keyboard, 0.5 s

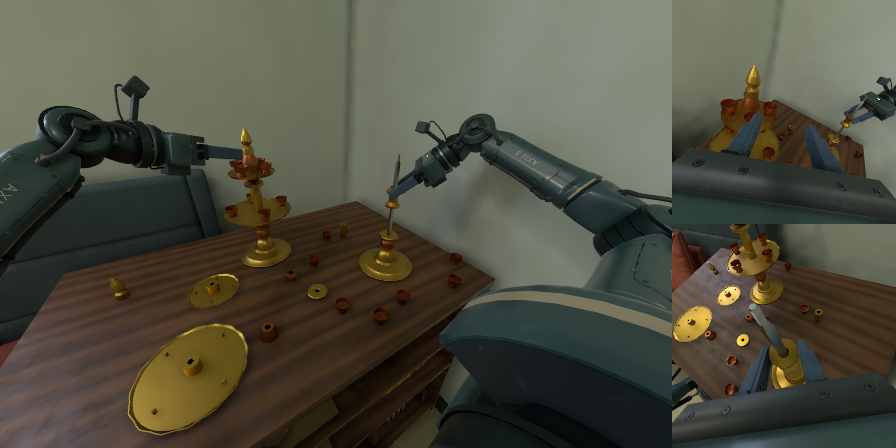R 152 201 547, -69 68 23, 31 0 95, 37. L -229 92 478, 52 24 82, 85 -2 -53, 60. Base. Head -39 29. Camera 440, 0 48 88, 100 0 0

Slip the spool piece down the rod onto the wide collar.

R> f72 x36
